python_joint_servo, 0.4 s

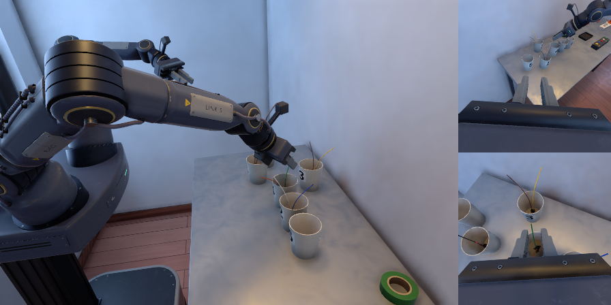R joints 18 54 35 84 -70 24 -160, 669 -99 135, 57 33 -75, 50 -86 0, 22. L joints 117 46 108 119 -13 38 120, 405 307 296, 66 -59 -47, -67 -75 1, 22. Torso joints 535. Camera 484 -724 511, 4 89 -46, 99 -10 -9
right.servo_j([0.310, 0.951, 0.611, 1.473, -1.221, 0.413, -2.801])
right.gripper.move(0.022)
left.servo_j([2.041, 0.800, 1.890, 2.085, -0.226, 0.672, 2.089])
left.gripper.move(0.022)
torso.move(0.535)

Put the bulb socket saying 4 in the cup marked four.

right.servo_j([0.416, 0.740, 0.722, 1.648, -1.107, 0.466, -2.852])
